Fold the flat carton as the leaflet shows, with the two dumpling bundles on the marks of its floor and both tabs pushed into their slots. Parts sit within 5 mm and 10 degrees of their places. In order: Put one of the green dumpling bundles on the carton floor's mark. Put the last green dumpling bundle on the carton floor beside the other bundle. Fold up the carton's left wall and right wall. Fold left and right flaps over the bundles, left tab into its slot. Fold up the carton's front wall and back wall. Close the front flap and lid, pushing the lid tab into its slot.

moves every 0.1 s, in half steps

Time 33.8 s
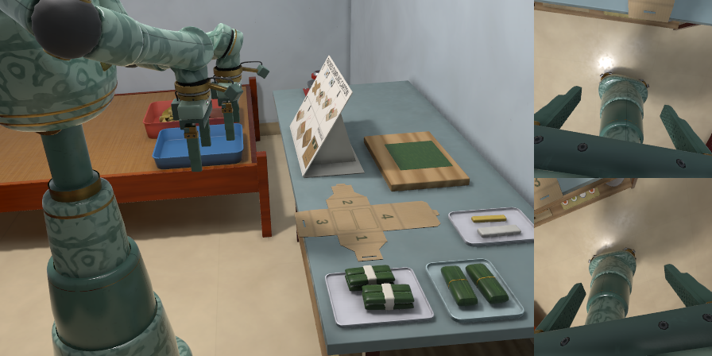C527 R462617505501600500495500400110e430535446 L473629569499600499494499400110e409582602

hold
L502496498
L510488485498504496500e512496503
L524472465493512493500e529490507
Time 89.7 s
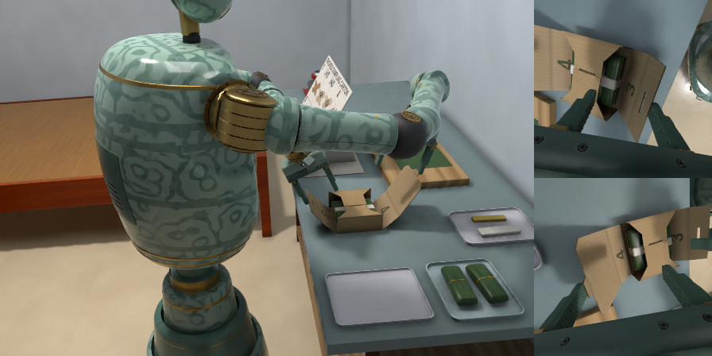C527 R576658562472596498404472494104e562607498 L528674559540592502409540495072e488621628

R453470497 L521486502500500496500
R470484498 L515492501
R485492499 L508496502
R494496499
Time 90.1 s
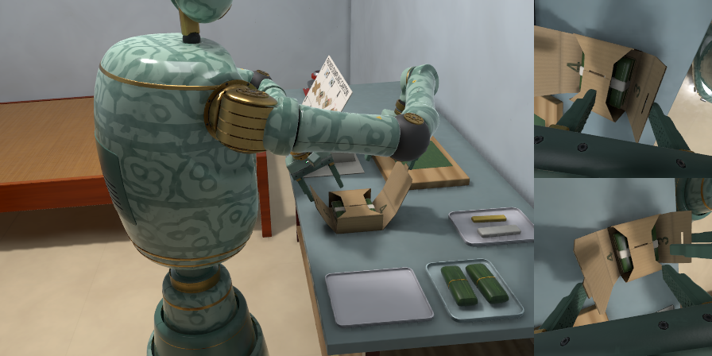C527 R571655562472596498404471494104e563607495 L531672559541591502409541495072e488620628

L500498500
hold
R500500500500500500460 L498500499500500500460
R498500499500500500460 L498500499500500500460
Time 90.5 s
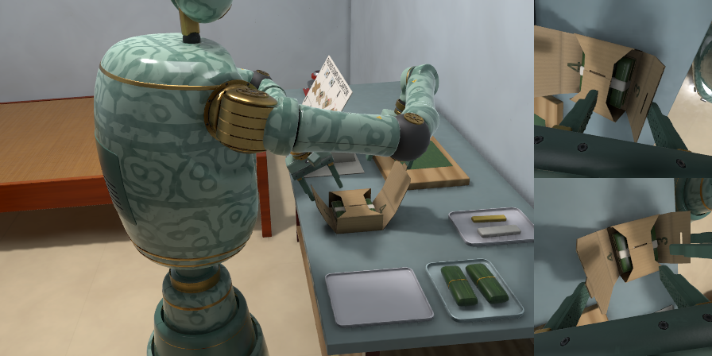C527 R571655562471596498404471494081e563607495 L531672559541591502409541495052e488620628

R498500499500500500460 L500500500500500500460
R498500499500500500460 L500498500500500500477
R500500500500500500460
R500498500500500500486
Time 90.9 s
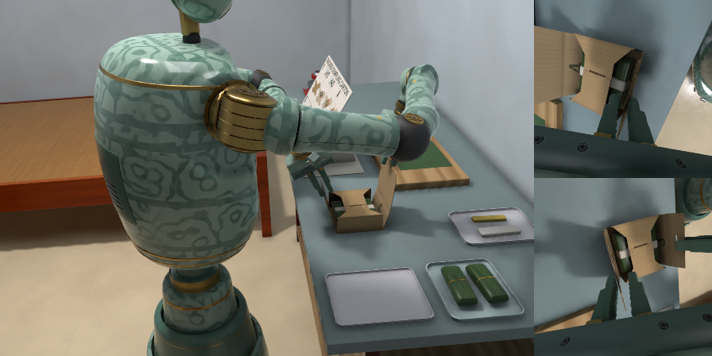C527 R571655562471596498404471494016e563607495 L531672559540591502409540495014e489620628

L500500500499500502500
R498498499501500489500 L500502500500500513500
R498498499502500477500 L500502500498500526500
R501498498502500470500 L498502499498500532500
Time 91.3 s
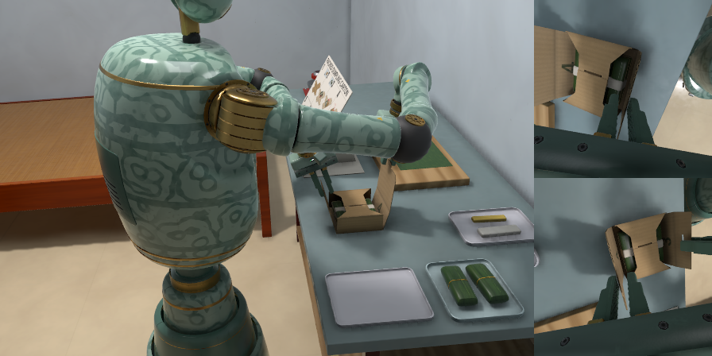C527 R571655562482598499402482494014e563607493 L531673559528596502404528495014e490618627

R500498500501500471500 L498500499498500532500
R500498500502500479500 L501500498498500526500
R498498499501500485500 L500500500498500517500
R498500499
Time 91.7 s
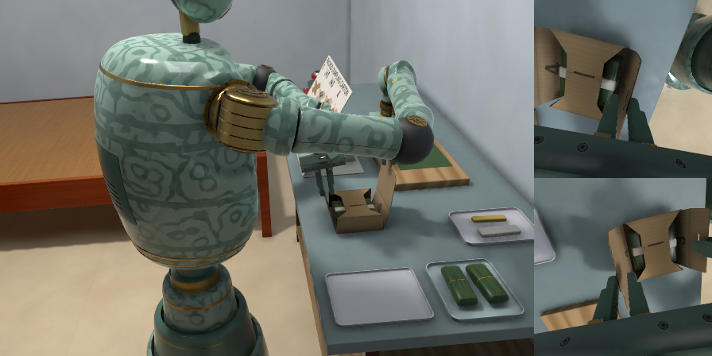C527 R571655562497600500400497494014e564607491 L531673559512599500401512495014e493615625

L498498499499500502500
hold
R498498499500500500486 L500498500500500500486
hold
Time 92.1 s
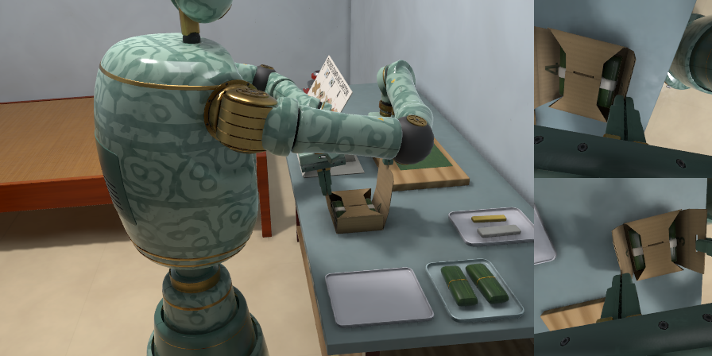C527 R570655562497600500400497494001e564606491 L531673559511599500401511495001e493615625

hold
hold
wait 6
R520504501500500496500 L487506500500500513500
R542512501501502494500 L473514500499502529500
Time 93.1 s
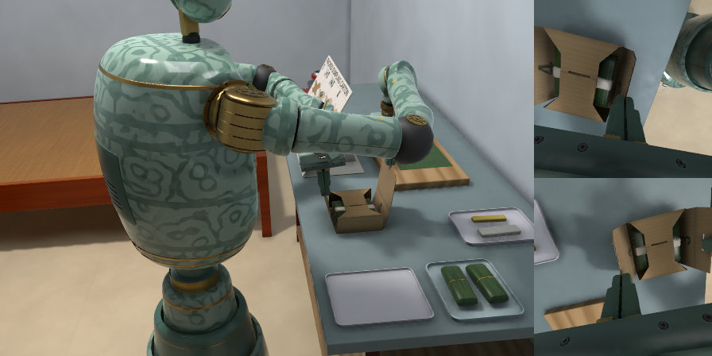C527 R573655562499600500400499494001e564606491 L529673559505600500400505495001e493615625

R555522502500502496500 L473520500499502538500
R556530503 L480526499499500539500e511510474
R554538504 L487530500499500538500e510516467
R547544503 L489534499499500538500
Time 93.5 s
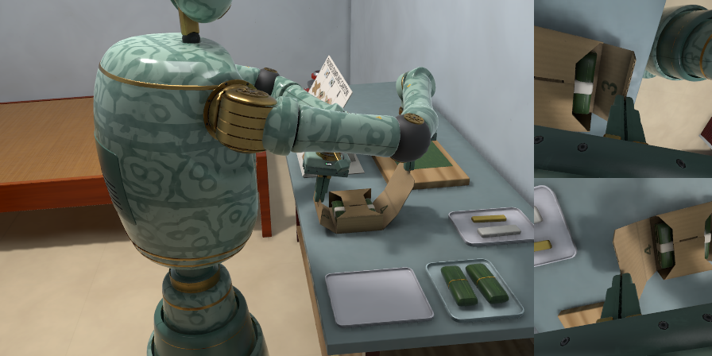C527 R586661563500600500400500495001e563607494 L525678559477597499403477496001e495616620

R539544501 L496532500499500538500
R532542502501500498500 L499528502498500532500
R526534502502500483500e498508499 L497514501500500504500
R520528501502500470500e503500484 L496500500502500477500
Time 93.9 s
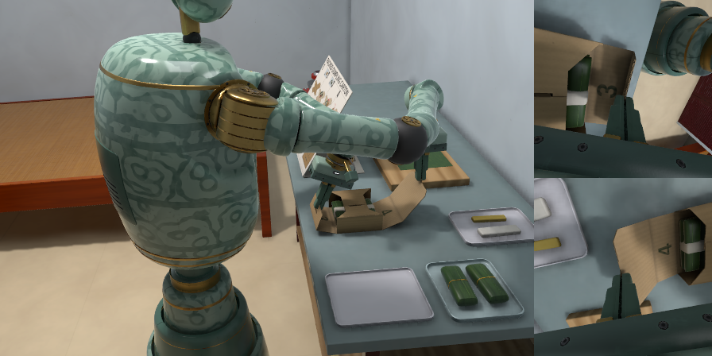C527 R593668563508600501400508495001e562609496 L524682559464593498407464496001e497618613

R518524500501500461500e505494480 L493490501503500462500
R518526500501500461500e506490487 L493490501503500462500
R516526499501502461500e505488494 L493490501503500462500
R513524500500502460500e504486500 L494492499502500463500
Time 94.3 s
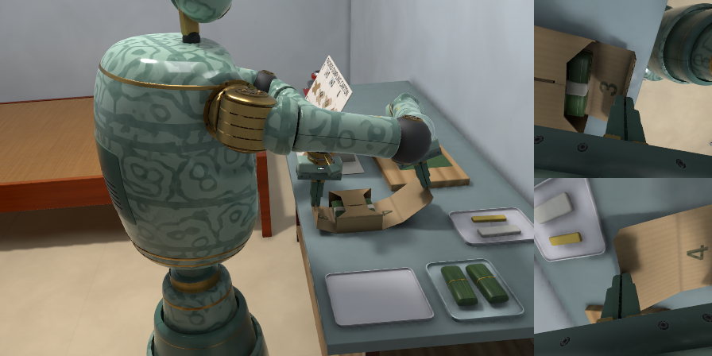C527 R597673564536593503407537495001e563607493 L523680559492600500400492495001e493618622

R512522499500500460500e503484508 L494490499501500465500
R512524499501500462500e501484516 L496492500502500472500
R512524499501500462500e499486524 L498496499501500485500
R509524500501502461500e496472545 L498500499
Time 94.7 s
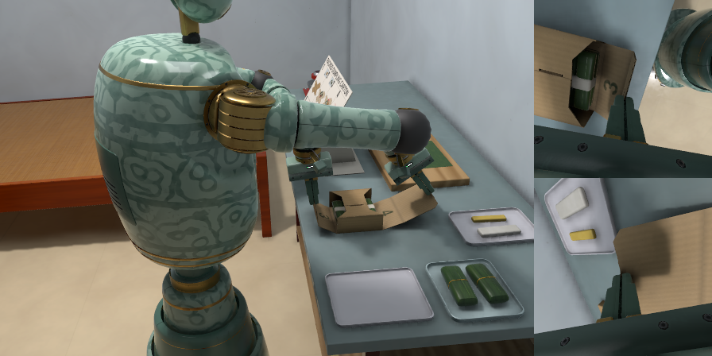C527 R599678564561579504421561496001e564604495 L522679559509600500401509495001e490619626

R506524501500502460500e490452571 L498500499500500500500
R506518501500500464500e481444589
R500496500499500493500e491448551
R492470498498502523500e505450494
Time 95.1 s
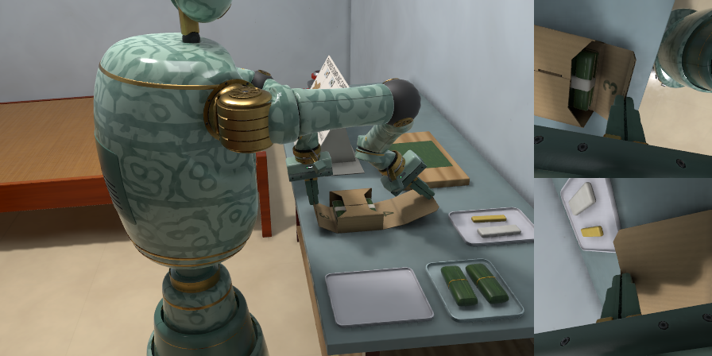C527 R600680564571570505430572496001e561594508 L522679559509600500401509495001e490619626

R487462496497502538500e512458470
R484464497498502541500
R482468500498500541500
R481472502499500538514 L498498499499500502525
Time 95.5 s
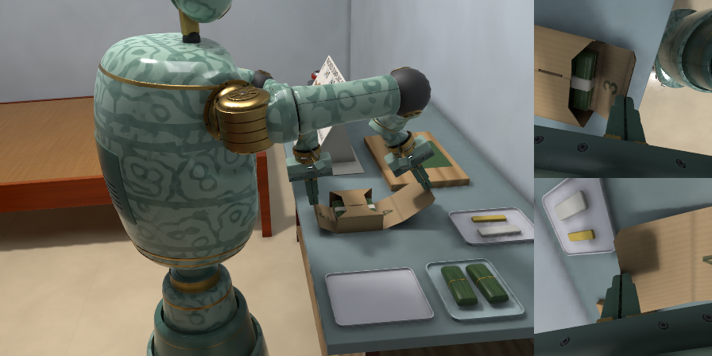C527 R597673563548588503413548495001e564586502 L522679559509600500401509496001e490619626

R488482501499500524500e504498482
R496492500 L500500500500500500500
hold
R497494501501500503500 L497496501
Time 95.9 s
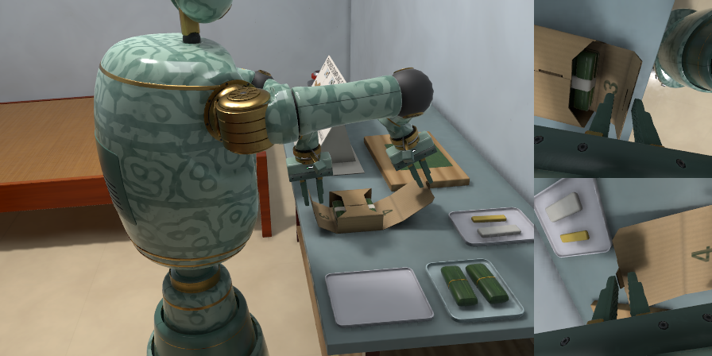C527 R596672563542591502409542495015e564586500 L522679559509600500401509496026e490619626

R494476499499500515500 L496478498
R492458498498500528500 L498464499
R492466498500500522500 L498472499
R495486502
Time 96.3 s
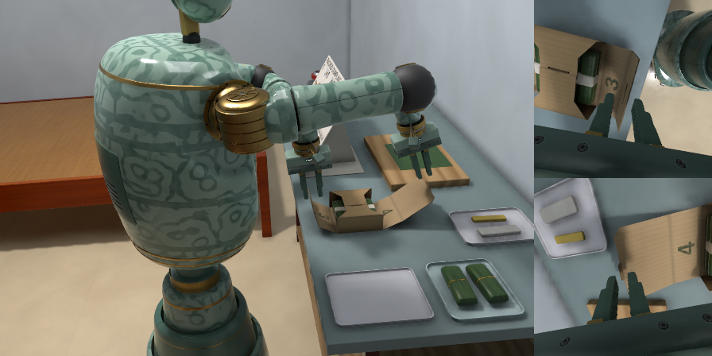C527 R594665563529596502404529495015e564583498 L522674559509600500401509496026e491616627

R497498501 L500498500
hold
hold
hold
R516500490498500513500 L484500492
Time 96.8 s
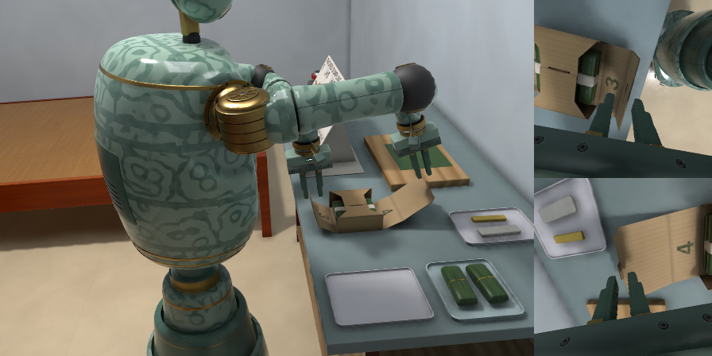C527 R594665563529596502404529495015e564583498 L522674559509600500401509496026e491615627

R531502482498502523500 L468500484500502500500
R542506478499500529500 L460504476501502498500
R541516475499500529500 L460512472
R531548477499500529500 L468530473
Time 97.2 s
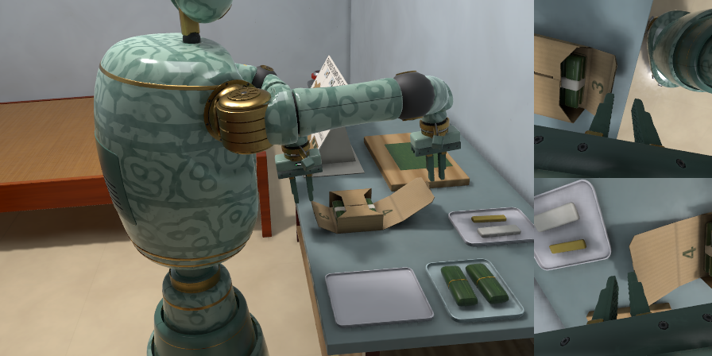C527 R603667559510599500401510495015e564588499 L514675555510599501401510496026e492616625

R516578481500500527500 L484542479499500497500
R498570490499500524500 L503538488500500491500
R484536497499500520500 L515522496501500485500
R472506498500500518500 L522508500500500482500e489518499
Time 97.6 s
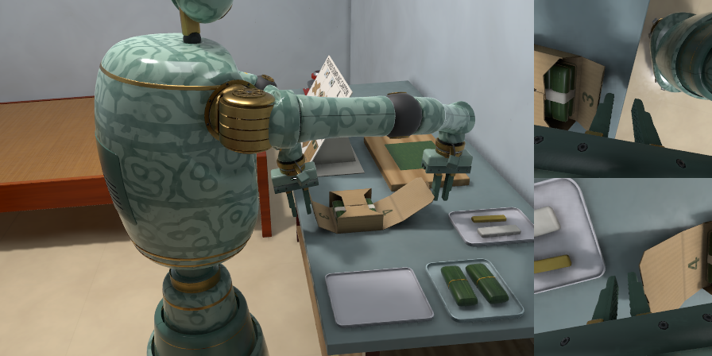C527 R603680556492600499400492495015e561600507 L514682552516599501401516496026e491622622

R464486496501500516500 L526498502499500484500e493512501
R454464498499498515500 L529490501502500487500
R448450497499498515500 L530484502502500492500
R448448497497500514500 L530484502500500496500
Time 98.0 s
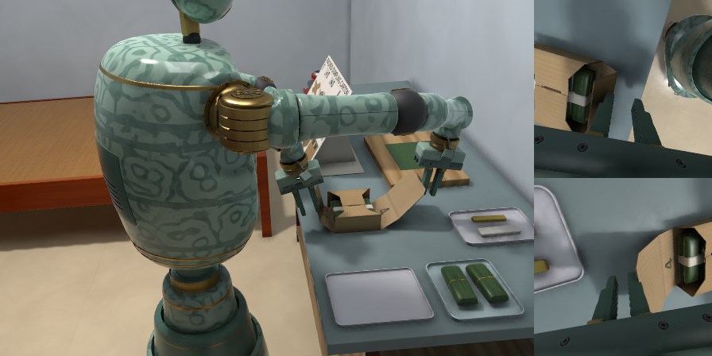C527 R594674556480598499402480495015e563596502 L520681552525597501403525496026e491622622

R453454497498500513519 L527488500
R454468498 L524494501
R455478496499500502540 L524496501
R455486496500500500524 L520498501
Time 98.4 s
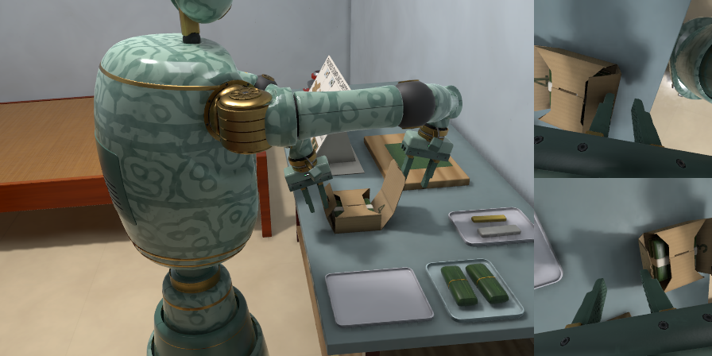C527 R584667555475597498403475495055e565590496 L526679552525597501403525496026e492621622

R455494496501500498523 L518500500
R454506498500500500500 L517502502
R453514497498500504513 L515506501
R451522496 L513508500
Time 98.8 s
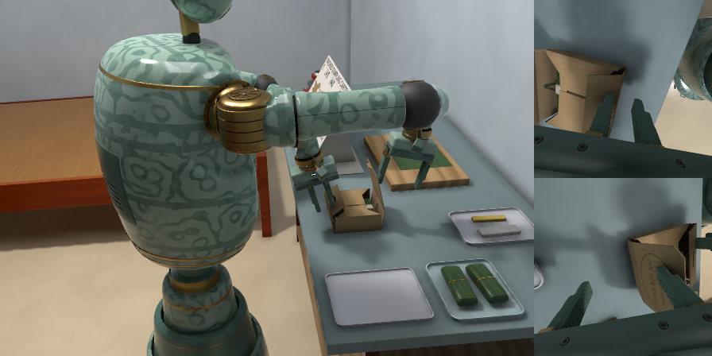C527 R576667555475597499403475495089e566590492 L529680552525597501403525497026e492621621

R452528499500500504500 L513508502500500500497
R456532499501500507500 L511506501
R463532498500500509500 L509508500500500500492
R472528498498500508500 L506508501
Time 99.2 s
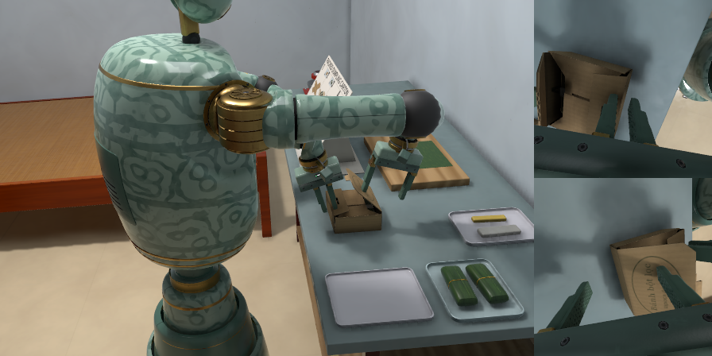C527 R565674554470595499405470496090e566594490 L532680552526597501404526497016e493621620

R480524499499500511500 L504510500499500502494
R485520499499500511500
R485516499500500509500
R485510499 L497510501502500501500
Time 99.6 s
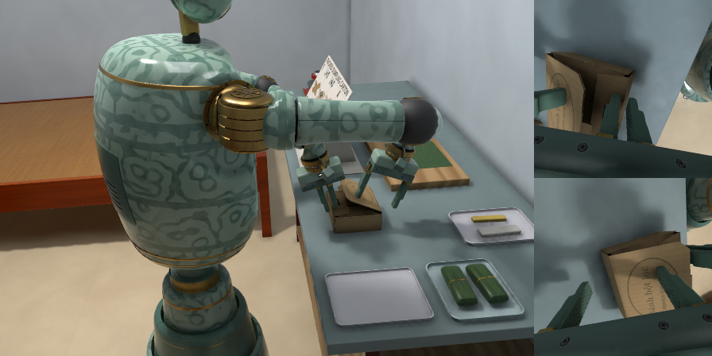C527 R562679554464593498407463496091e565598491 L533680552526597500404526497011e493622620

R485506499499500502490
R485502499
R485500499
hold
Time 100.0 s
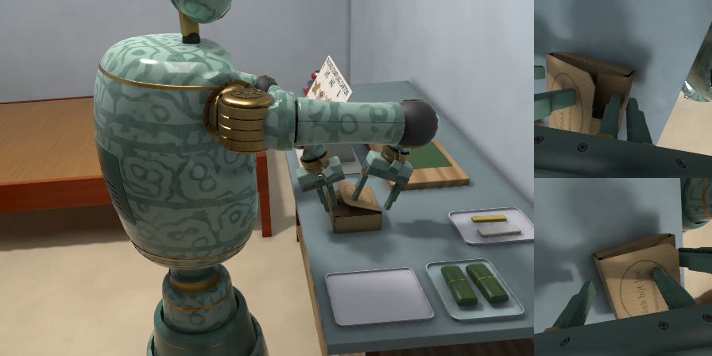C527 R558679554463593498407463496080e565598491 L533680552527596501404527497011e493622620

hold
R500500500
R500500500500500500489
hold
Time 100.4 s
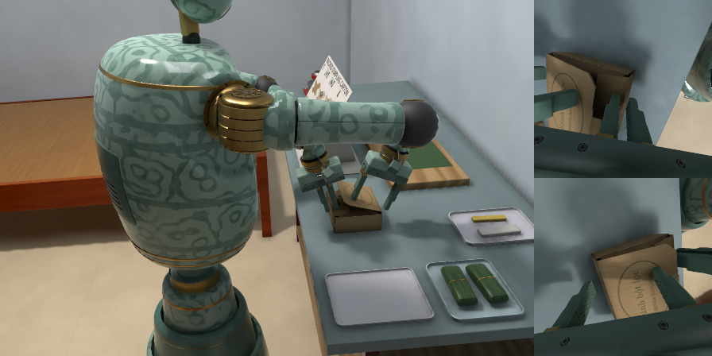C527 R558679554463593498407463496073e565598491 L533680552527596501404527497011e493622620

hold
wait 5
R502502501
hold
R500502500
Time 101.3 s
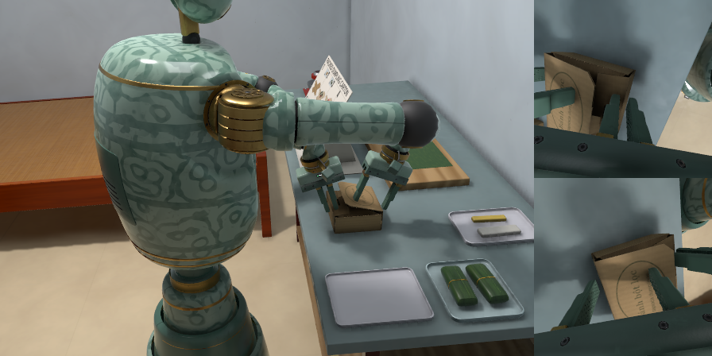C527 R558679554463593498407462496070e565599491 L533680552527596501404527497011e493622620

hold
hold
R500506500 L494510499
R498510499 L491510500
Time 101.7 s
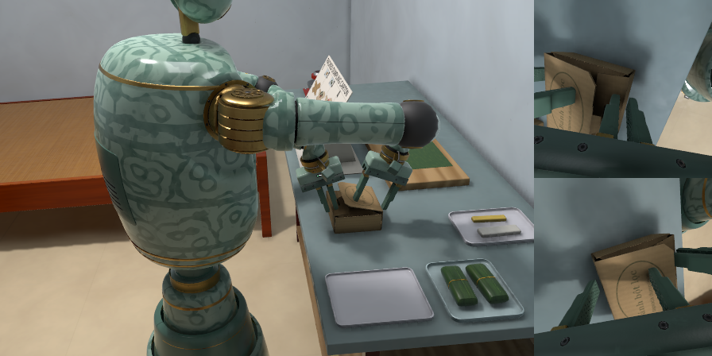C527 R558680554463593498407463496070e565599491 L533680552527596501404527497011e493622620

R498512499 L491510500
R498510499
hold
hold
